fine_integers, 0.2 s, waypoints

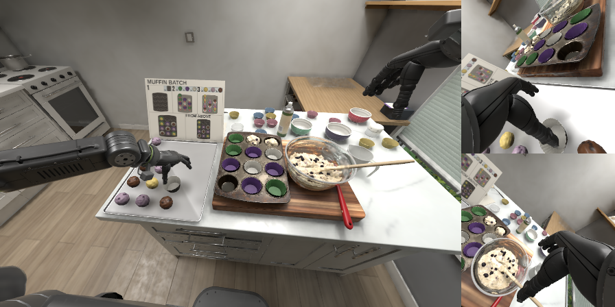R 476 -277 1292, 0 0 -100, 100 0 0, 81, tips 13 -10 103, 18 89 104, 3 90 105, -11 90 102, -24 88 86. L 450 230 1011, 0 0 -100, -79 61 0, 81, tips 12 9 104, 20 -88 105, 5 -88 105, -8 -34 55, -18 -33 50. Base. Camera 134 9 1441, 71 8 -70, 11 -99 0
47618,-27658,129232,-22197,-22195,15,8060,1255,-1038,10328,1774,8901,10426,331,8963,10528,-1054,8992,10217,-2367,8785,8576,45000,23049,101054,-13819,28201,-41,8060,1232,915,10354,1955,-8750,10452,537,-8803,10542,-794,-3358,5515,-1821,-3307,4975,0,0,0

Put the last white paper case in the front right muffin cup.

47638,-27650,129226,-22205,-22195,32,8060,1252,-1034,10330,1776,8898,10428,330,8961,10529,-1056,8989,10218,-2367,8783,8577,44989,26908,98489,-13836,28190,58,8060,1231,942,10413,1935,-8779,10470,534,-8820,10540,-795,-3367,5441,-1811,-3308,4985,9,-7,2
